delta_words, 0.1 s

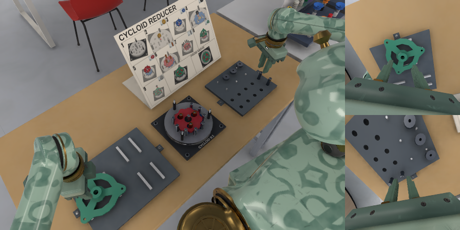R 348 678 676, 0 100 0, -36 0 93, 23. L -246 637 198, -1 100 0, -20 -1 98, 50. Base. Camera 754, -2 83 56, 100 2 0

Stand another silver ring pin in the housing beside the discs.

R left 1 down 4 near 1 L right 0 B500500500
